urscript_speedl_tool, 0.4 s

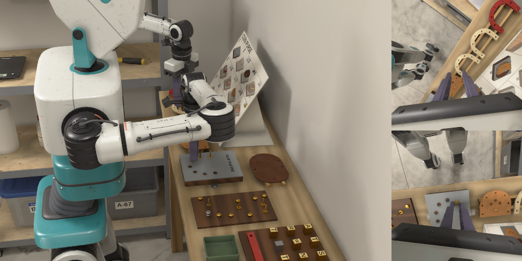R -2 908 1313, 0 100 0, 11 0 99, 17. L -45 830 1534, 0 100 0, 63 0 78, 34. Base. Camera 957, 0 53 85, 100 0 0

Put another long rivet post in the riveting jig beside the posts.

speedl(in_tool([-0.023, -0.063, -0.057, 0.00, 0.00, 0.00]), a=5) # right
rq_move(222) # right
speedl(in_tool([0.000, 0.000, 0.000, 0.00, 0.00, 0.00]), a=5) # left
rq_move(186) # left
set_base([0.000, 0.000, 0.000])
